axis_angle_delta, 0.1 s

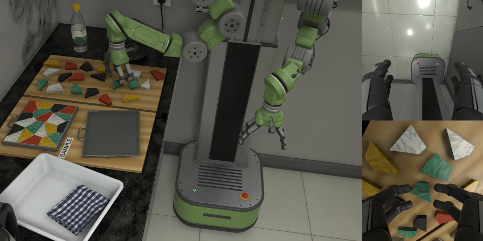R 135 -495 41, 0 0 -100, 72 69 0, 41, tips 18 -28 130, 18 29 131, -18 29 131, -18 -29 130. L 380 77 26, 0 0 -100, 0 -100 0, 126, tips 18 74 147, 18 -74 147, -18 -74 147, -18 74 147. Base. Camera 1406 -172 978, -75 -3 -66, -10 99 7

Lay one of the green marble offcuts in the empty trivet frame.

right position: 0.1 -0.1 -0.4; gripper: 4.1; thumb: 0.0 0.0 0.0; index: 0.0 0.0 0.0; middle: 0.0 0.0 0.0; ring: 0.0 0.0 0.0
left position: 0.0 0.0 0.0
base: 0.0 0.0 0.0
